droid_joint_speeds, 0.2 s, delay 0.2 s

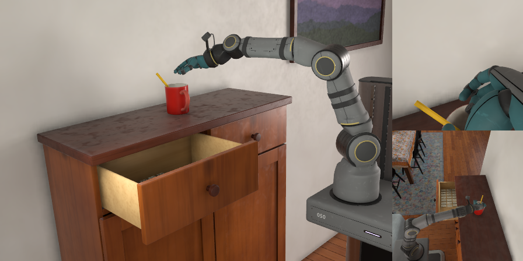R joints 40 13 -40 79 40 30 42, 294 -534 1307, 84 -32 -44, -39 -91 -9, 22, tips 13 15 91, 13 64 92, 5 36 62. Torso joints 579. Camera 1201 556 1520, -64 -71 -28, -73 68 -5

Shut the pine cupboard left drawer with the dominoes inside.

[-0.55, -0.50, 0.36, 0.55, -2.82, -0.01, 2.53, 0.56, -0.001, -0.012, 0.011, -0.003, 0.016, 0.011, 0.000, 0.000, 0.000, 0.000]
